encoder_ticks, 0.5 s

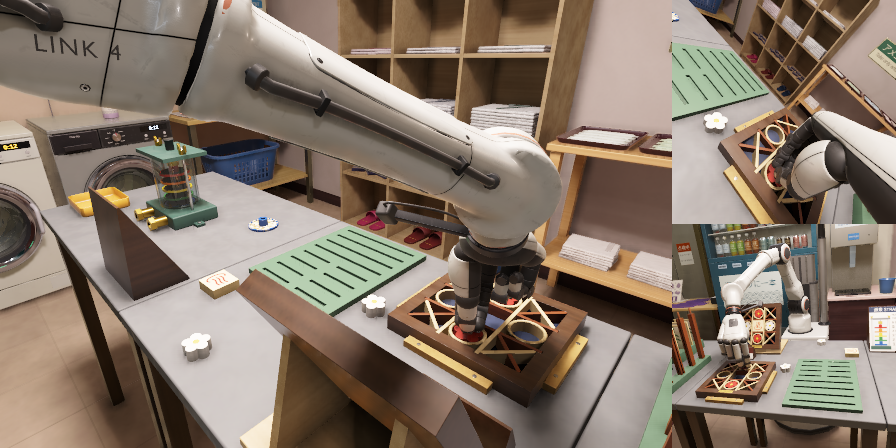R joints 19 22 93 24 46 -73, 709 -120 47, 1 0 -100, 95 32 1, 0, tips 22 60 174, 33 75 178, 9 72 176, -14 59 85, -30 57 77. Torso joints 303. Base. Camera 237 -324 416, 64 65 -40, 71 -71 -2
2267,2300,3106,2321,2570,1218,0,22,60,174,33,75,178,9,72,176,-14,59,85,-30,57,77,303,0,0,2048

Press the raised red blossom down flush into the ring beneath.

2266,2282,3106,2303,2594,1221,0,23,62,173,32,72,176,9,72,175,-14,60,81,-31,59,74,303,0,0,2048
